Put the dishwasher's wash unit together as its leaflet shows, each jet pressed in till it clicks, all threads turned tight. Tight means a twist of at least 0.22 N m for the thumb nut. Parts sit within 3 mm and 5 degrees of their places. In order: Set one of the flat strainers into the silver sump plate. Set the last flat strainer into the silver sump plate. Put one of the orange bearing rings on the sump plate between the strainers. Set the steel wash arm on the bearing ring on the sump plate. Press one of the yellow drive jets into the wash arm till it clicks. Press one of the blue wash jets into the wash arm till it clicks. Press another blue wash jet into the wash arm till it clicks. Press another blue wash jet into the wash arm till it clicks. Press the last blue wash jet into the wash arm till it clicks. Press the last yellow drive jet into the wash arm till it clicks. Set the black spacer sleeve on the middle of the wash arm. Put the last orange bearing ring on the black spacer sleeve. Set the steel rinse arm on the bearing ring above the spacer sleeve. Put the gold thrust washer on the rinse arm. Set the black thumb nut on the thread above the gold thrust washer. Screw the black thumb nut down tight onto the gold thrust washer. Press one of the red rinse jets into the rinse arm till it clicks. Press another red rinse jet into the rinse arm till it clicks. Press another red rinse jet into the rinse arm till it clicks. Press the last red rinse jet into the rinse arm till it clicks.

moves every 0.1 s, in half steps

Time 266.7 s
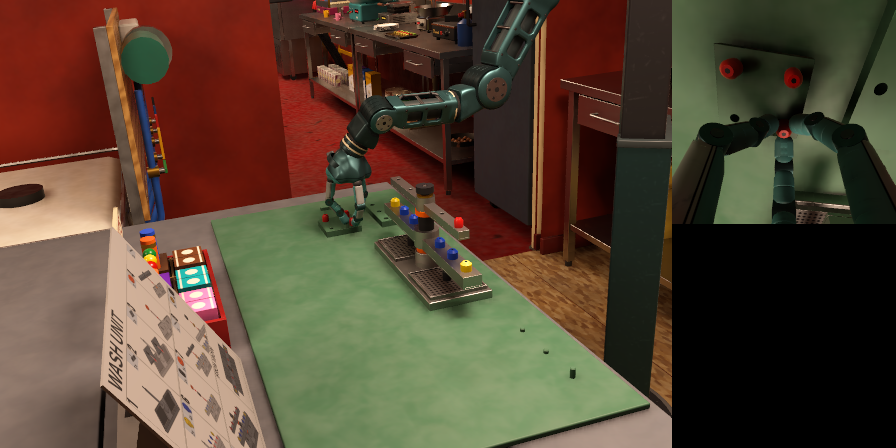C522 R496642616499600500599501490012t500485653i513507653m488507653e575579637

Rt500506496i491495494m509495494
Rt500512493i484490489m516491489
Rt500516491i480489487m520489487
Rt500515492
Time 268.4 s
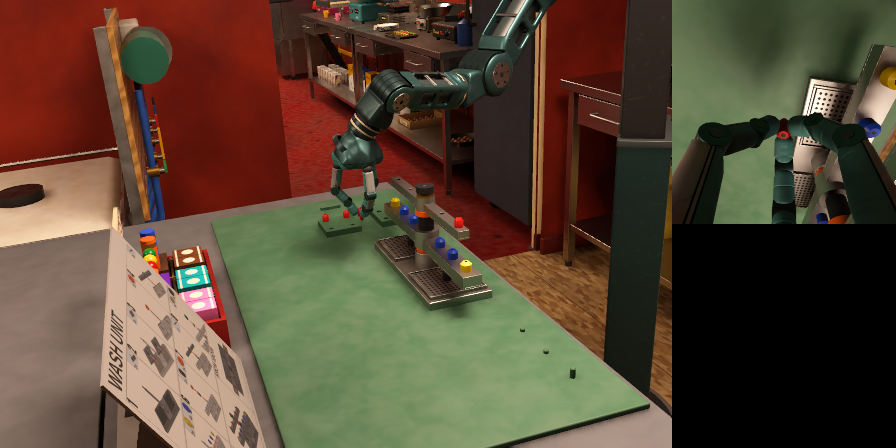C522 R501622575499600500599501489009t500486652i511506651m489506652e570566615

R527460400498500501500
R534458405
R541456411i482489489m518489488
R551450420
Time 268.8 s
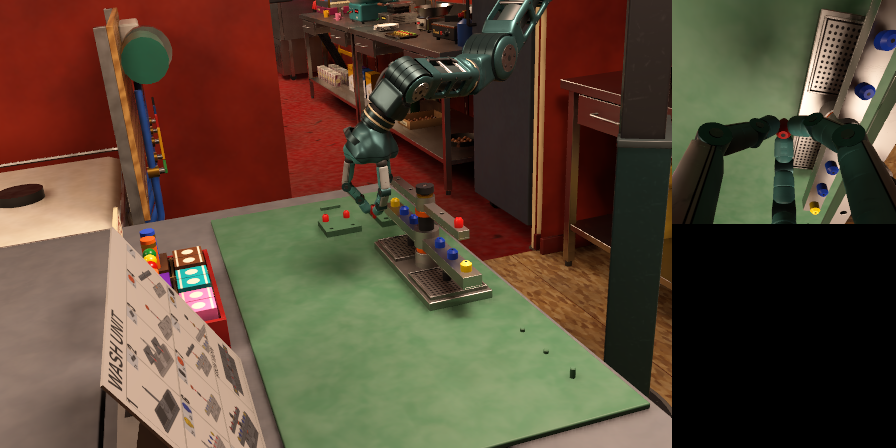C522 R508613555499600500599501489009t500486652i511506651m489506652e571556602

R561448429501500502500
R574444443
R583446456
R590454466
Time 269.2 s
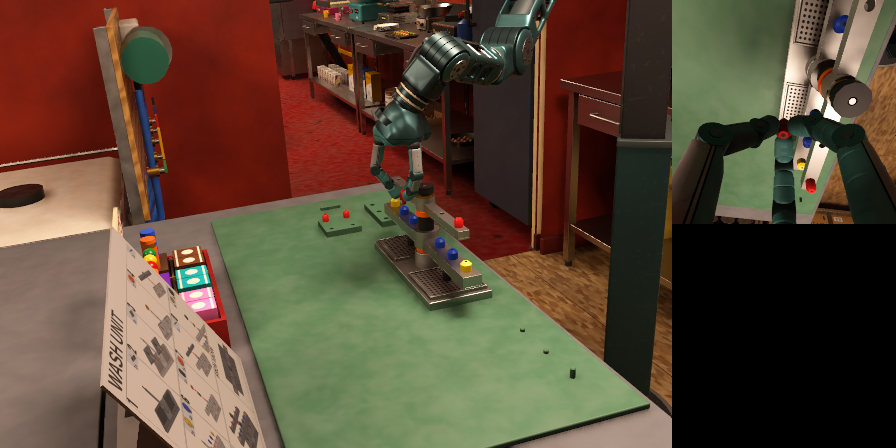C522 R522602542498600500599502489009t500486652i511506652m489506652e578555595

R586470472
R562500482
R535528490500500500500
R511528495
